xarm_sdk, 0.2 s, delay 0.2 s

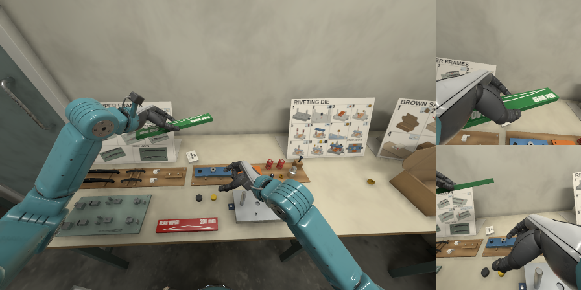R 438 35 162, 6 74 -66, 100 -8 0, 41, tips 15 8 126, 15 83 127, 6 44 73. L 537 226 292, 38 -66 -65, -86 -50 0, 22, tips 16 -21 124, 15 -70 125, 6 -45 63. Base. Head 9 42. Camera 151 13 569, 73 12 -67, 16 -99 0
right.set_servo_cartesian([437.6, 35.1, 161.8, 179.9, -48.3, 85.2])
right.set_gripper_position(359)
right.move_thumb(15.4, 7.9, 125.8)
right.move_index(15.5, 83.3, 126.8)
right.move_middle(6.2, 43.7, 72.9)
left.set_servo_cartesian([537.3, 225.5, 292.0, 179.6, -49.8, -59.4])
left.set_gripper_position(191)
left.move_thumb(16.1, -21.0, 124.1)
left.move_index(14.6, -70.1, 125.1)
left.move_middle(6.3, -45.0, 62.5)
base.move(0.0, 0.0, 0.0)
head.move(9.1, 42.0)

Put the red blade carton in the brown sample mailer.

right.set_servo_cartesian([363.1, 95.5, 101.0, 180.4, -48.1, 100.6])
right.set_gripper_position(477)
right.move_thumb(15.4, -0.2, 124.5)
right.move_index(15.1, 93.7, 125.3)
right.move_middle(6.2, 43.7, 73.9)
left.set_servo_cartesian([537.5, 225.6, 292.1, 179.6, -49.8, -59.4])
left.set_gripper_position(60)
left.move_thumb(15.4, -39.0, 120.1)
left.move_index(17.0, -52.7, 120.3)
left.move_middle(6.3, -44.8, 63.1)
base.move(0.2, 0.1, 0.0)
head.move(9.0, 42.0)
